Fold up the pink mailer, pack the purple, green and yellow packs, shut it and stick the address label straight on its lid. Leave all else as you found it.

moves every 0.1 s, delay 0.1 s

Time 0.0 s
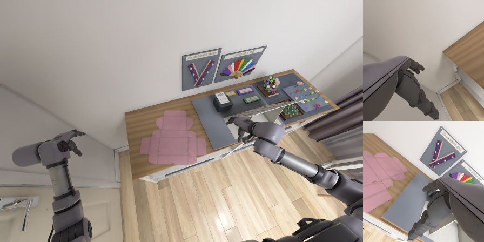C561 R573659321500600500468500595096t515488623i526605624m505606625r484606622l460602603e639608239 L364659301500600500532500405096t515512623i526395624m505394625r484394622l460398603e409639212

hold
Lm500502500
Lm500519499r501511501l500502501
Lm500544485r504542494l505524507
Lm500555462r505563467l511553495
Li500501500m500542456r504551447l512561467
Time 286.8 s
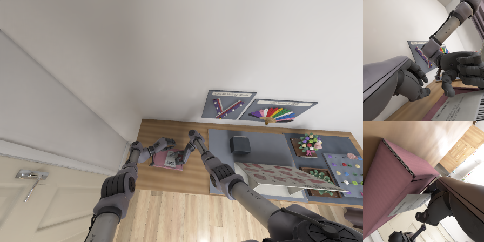C561 R483713294401507487515540410016t515525624i522568626m505543574r489540566l473538559e544646261 L484709316570568523449569449012t515467624i522440625m505440625r489460566l473462560e443629250

R499501498
hold
hold
hold
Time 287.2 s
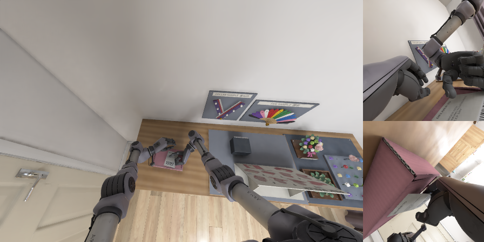C561 R482713293401507487514540409016t515525624i522568626m505543574r489540566l473538559e544647260 L484709316570568523449569449012t515467624i522440625m505440625r489460566l473462560e443629250

hold
hold
L499501500
L498502501
L497503501
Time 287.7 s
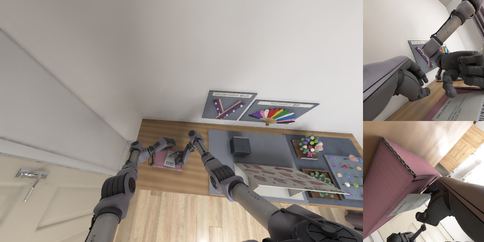C561 R482713293401507487515540409016t515525624i522568626m505543574r489540566l473538559e544647260 L484709316570568523449569449012t515467624i522440625m505440625r489460566l473462560e443629249

L496504501499499500500
L495503500e505519481
L494502499499499501500e507522476
L494501497e508522473
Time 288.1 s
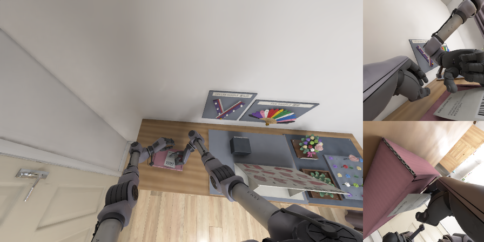C561 R482713293401507487515540409016t515525624i522568626m505543574r489540566l473538559e544647260 L482710317570568522450569448012t515467624i522440625m505440625r489460566l473462560e445636243

L494498497500498501500e507520475
L495497496499498501500
L496497495
L497497496500499500500
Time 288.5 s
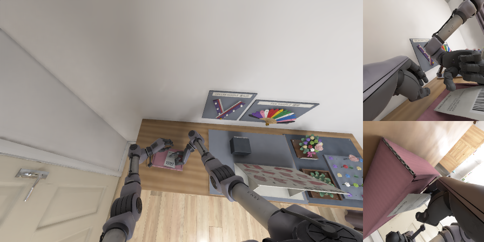C561 R482714293401507487515540409016t515525624i522568626m505543574r489540566l473538559e544647260 L479710315568570523449567446012t515467624i522440625m505440625r489460566l473462560e448644232

hold
hold
hold
hold
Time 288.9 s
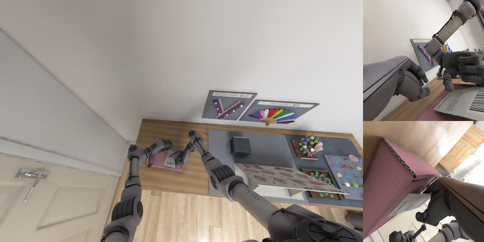C561 R482714293401507487515540409016t515525624i522568626m505543574r489540566l473538559e544647260 L479709314568570523450567445012t515467624i522440625m505440625r489460566l473462560e449646229

hold
R500500502500499500500
R500500505500498500500
R500500507500497500500
R500500507500497500500
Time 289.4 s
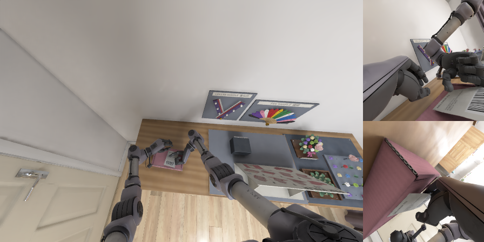C561 R482714294401507486516540410016t515525624i522568626m505543574r489540566l473538559e543645263 L479709314568570523450567445012t515467624i522440625m505440625r489460566l473462560e449646229

R500500506500497500500
R500500504e491478526
R500499502e495488514
hold
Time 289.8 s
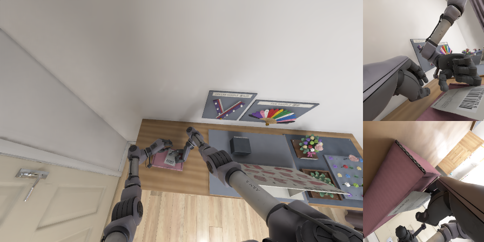C561 R482713296402507482519540410016t515525624i522568626m505543574r489540566l473538559e539637275 L479709314568570523450567445012t515467624i522440625m505440625r489460566l473462560e449646229

hold
R500500500
hold
R501500499e503508491
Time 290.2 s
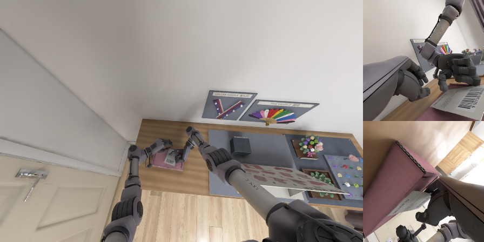C561 R482713296402507482519540410016t515525624i522568626m505543574r489540566l473538559e539636276 L479709314568570523450567445012t515467624i522440625m505440625r489460566l473462560e449646229

R503500498e507515483
R504500497e507514484
R504500498e505510488
R503500499e504507492
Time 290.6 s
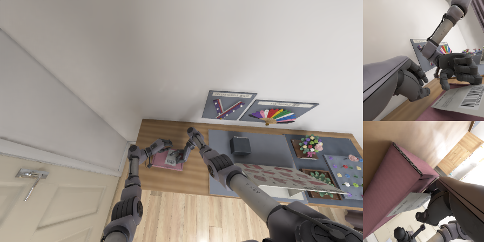C561 R484714295402507482519540410016t515525624i522568626m505543574r489540566l473538559e541640270 L479709314568570523450567445012t515467624i522440625m505440625r489460566l473462560e449646229

R503500499e503505494
R502500499e502503497
Re500501499
hold
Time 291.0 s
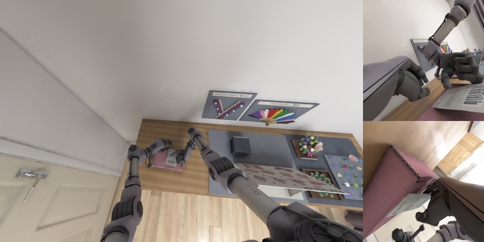C561 R485713295402507482519540410016t515525624i522568626m505543574r489540566l473538559e543642268 L479709314568570523450567445012t515467624i522440625m505440625r489460566l473462560e449646229

hold
L506505496500496500500
L512509492500493500500
L514514490499494500500
L511515493500496500500
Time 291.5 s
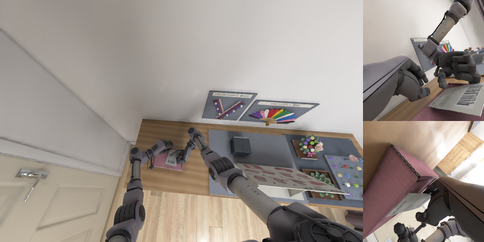C561 R485713295402507482519540410016t515525624i522568626m505543574r489540566l473538559e543642268 L481711312567570527453567443012t515467624i522440625m505440625r489460566l473462560e452649224

L506513496
L502511498
L499509500
L500509499
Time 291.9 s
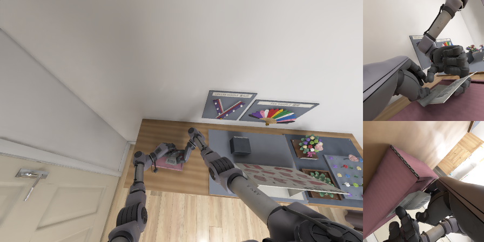C561 R485713295402507482519540410016t515525624i522568626m505543574r489540566l473538559e543642268 L484717311566570529455567441010t515465624i522440625m505440625r489460566l473462560e453649225

L501508496t499505501
L501505494t498509502
L501503494t497512503
Lt497515504
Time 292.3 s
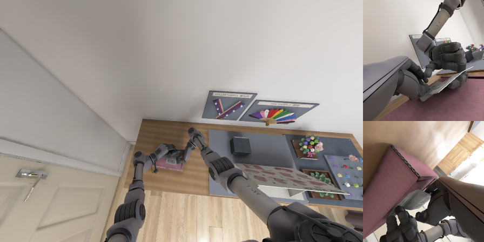C561 R484713295402507482519540410016t515525624i522568626m505543574r489540566l473538559e543642268 L484719310566570529455567442003t517458621i522440625m505440625r489460566l473462560e451648226

Lt497516504
Lt497518504
L501503497t497520504
R501500497 Lt497521505
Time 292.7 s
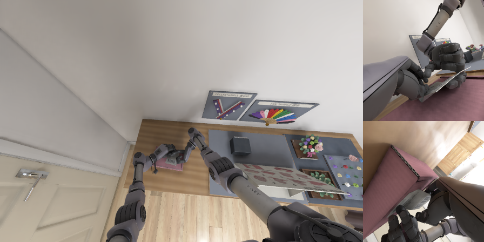C561 R484713295402507482519540410016t515525624i522568626m505543574r489540566l473538559e543642268 L484719310566569529455567442003t516458622i522440625m505440625r489460566l473462560e452648225

R501500495 Lt497522505
R501501494 Lt496523504
R501500496 Lt496524504
Lt496526504
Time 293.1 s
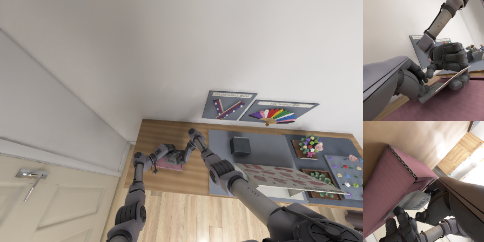C561 R485713294402507482519540410016t515525624i522568626m505543574r489540566l473538559e543644265 L484718310566569529455568442005t516460623i522440625m505440625r489460566l473462560e452648225

Lt496527504
R500500499 Lt496528504
Lt495529503
Lt495529503
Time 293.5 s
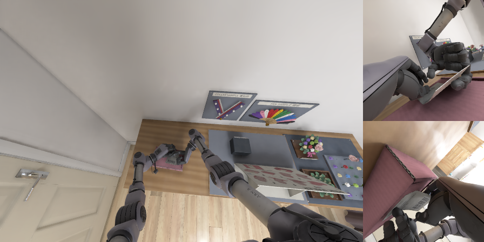C561 R485713293402507482519540410016t515525624i522568626m505543574r489540566l473538559e544645264 L484718310566569530455568442006t516461623i522440625m505440625r489460566l473462560e452649225

Lt495530503
Lt494531503
Lt494531503
R500501498 Lt494532503
Lt494533503
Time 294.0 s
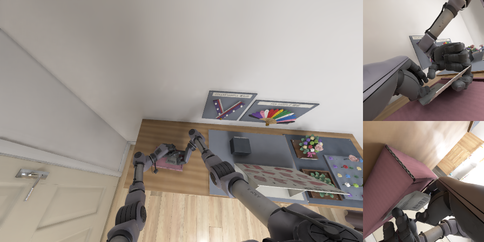C561 R485713293402507482519540410016t515525624i522568626m505543574r489540566l473538559e544645263 L484718310566569530455568442008t516462623i522440625m505440625r489460566l473462560e452649225

hold
hold
Lt493533502
R501500496
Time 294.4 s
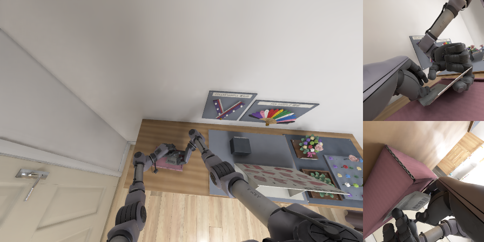C561 R485714293402507482519540410016t515525624i522568626m505543574r489540566l473538559e544645263 L485717310566569530455568442009t516463623i522440625m505440625r489460566l473462560e452649225

R503501493 Lt493534502
R505502490
R506501490
R507500489
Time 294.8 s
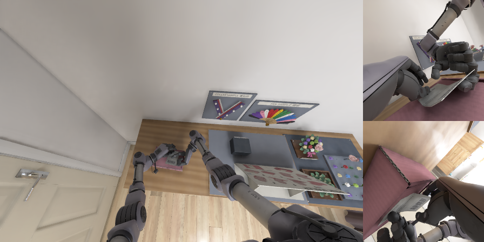C561 R486714291402507482519540410016t515525624i522568626m505543574r489540566l473538559e545648260 L485717310566569530455568442009t516463623i522440625m505440625r489460566l473462560e452649225

R508500490 Lt493535502
R508500490 Lt492535502
R507500491
R509500489
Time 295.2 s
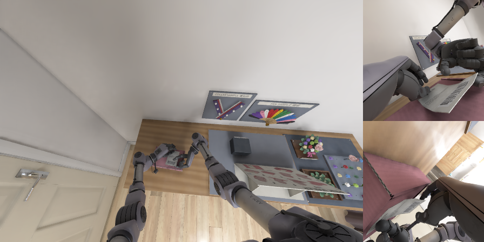C561 R489714288402507482519540410016t515525624i522568626m505543574r489540566l473538559e549651253 L485717310566569530455568442009t516464623i522440625m505440625r489460566l473462560e452649225

R514499486500499500500 Lt492536501
R517499484
R518498483
R518498483
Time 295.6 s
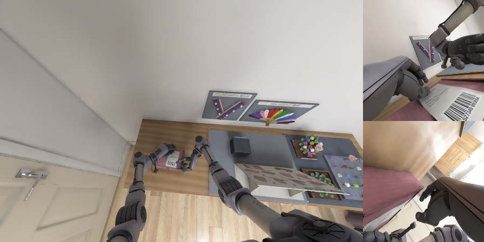C561 R495713282402508481520540411016t515525624i522568626m505543574r489540566l473538559e554654246 L485717310566569530455568442009t516464623i522440625m505440625r489460566l473462560e452649225

R518498483
R514499487
hold
hold
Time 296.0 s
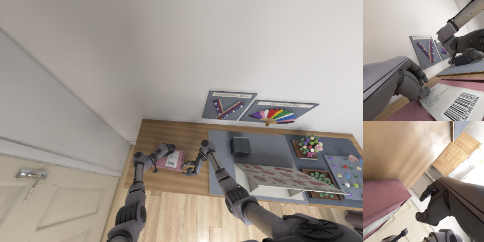C561 R503712276402508482520540411016t515525624i522568626m505543574r489540566l473538559e560656237 L485717310566569530455568442010t515464623i522440625m505440625r489460566l473462560e452649225

hold
R500500499 Lt492535502
R499500504
R498500514
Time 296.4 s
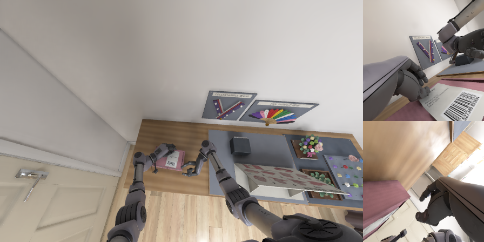C561 R503712276402507481520540411016t515525624i522568626m505543574r489540566l473538559e561656237 L485717310566569530455568442010t516464623i522440625m505440625r489460566l473462560e452649225

R496502521
R496505521
R496510514
R498514506
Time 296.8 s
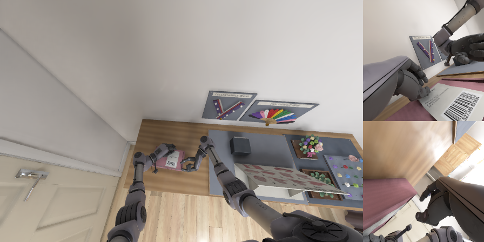C561 R501713284402507481520540411016t515525624i522568626m505543574r489540566l473538559e558654247 L485717310566569530455568442010t516464624i522440625m505440625r489460566l473462560e452649225

R500512500 L496508496
R500506498 L492508499
Ri500503501 L488508501
L484507502t490534501
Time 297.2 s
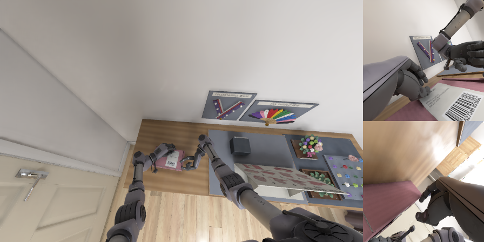C561 R501717285402507481520540410013t515525624i522564625m505543574r489540566l473538559e555652253 L484717311567569529455568442010t518464624i522440625m505440625r489460566l473462560e451648227

R500503500i500507501 L491506500499499502500t487534501
Ri501508501 L504506496498498501500
Ri501508501 L516507492498498500500t486532501
Ri501509502 L522508491498498499500t488531501
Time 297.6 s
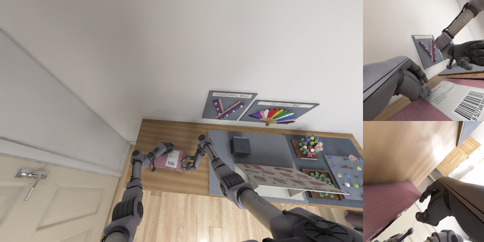C561 R501717285402507481520539410014t515525624i522564625m505543574r489540566l473538559e555652253 L481717312566569530456568441011t518466624i522440625m505440625r489460566l473462560e450647228

Ri501510502 L528509491498498498500
Ri501510502 L528510489498499498500
Ri501511502 L523510486498500498500t498530502
L512510480497503497500t500530502
